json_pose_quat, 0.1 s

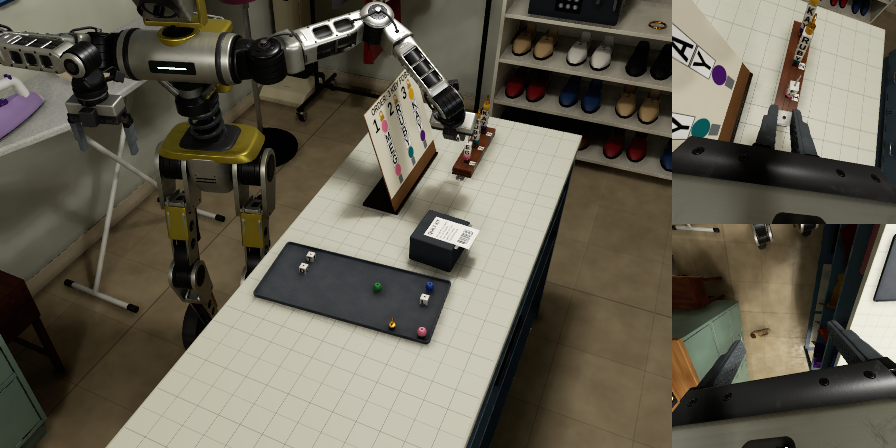R 356 -69 332, 0 0 -100, 0 100 0, 110. L -71 695 154, -59 15 -79, 24 97 0, 17. Base. Camera 1460 680 1113, -75 -16 -64, -18 98 -4
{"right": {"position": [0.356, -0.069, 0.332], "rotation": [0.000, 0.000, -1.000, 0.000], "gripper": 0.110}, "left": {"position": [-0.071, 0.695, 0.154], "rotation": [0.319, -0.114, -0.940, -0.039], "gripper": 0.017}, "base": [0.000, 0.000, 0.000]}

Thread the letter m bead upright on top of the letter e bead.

{"right": {"position": [0.356, -0.070, 0.332]}, "left": {"position": [-0.107, 0.718, 0.155], "rotation": [0.337, -0.093, -0.936, -0.035], "gripper": 0.011}}
